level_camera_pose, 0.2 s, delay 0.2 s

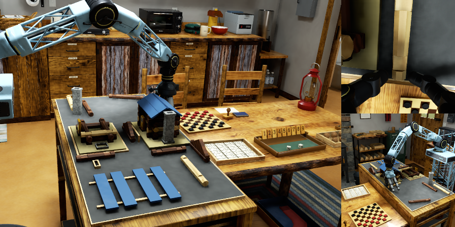R 17 664 1730, 1 100 -2, -43 2 90, 32, tips 0 -29 175, 30 125 157, 0 27 178, -30 124 157. Camera 1564, 2 36 93, 100 -7 0
R504666682501600498457502590032t500500500i500500500m500500500r500500500

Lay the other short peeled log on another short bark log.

R504667682501600498457502590024t500505500m500494500r500499500
